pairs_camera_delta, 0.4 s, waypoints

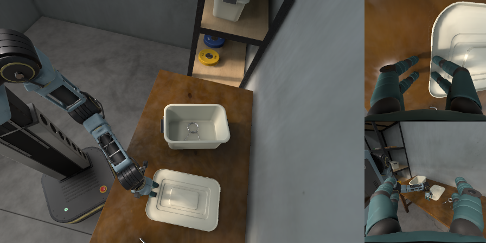R -543 200 236, 88 -31 36, 43 83 -35, 112, tips 19 -66 131, 19 66 131, -19 66 131, -19 -66 131. L -151 296 813, 9 52 85, 98 10 -17, 26, tips 19 21 131, 19 -21 131, -19 -21 131, -19 21 131. Camera 884, 8 -49 -87

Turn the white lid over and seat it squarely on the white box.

L: position x=-70 y=-20 z=+6 rotation rx=+0.1 ry=+0.0 rz=-0.5 grip=+1 thumb thumb_x=+0 thumb_y=+0 thumb_z=+0 index index_x=+0 index_y=+0 index_z=+0 middle middle_x=+0 middle_y=+0 middle_z=+0 ring ring_x=+0 ring_y=+0 ring_z=+0
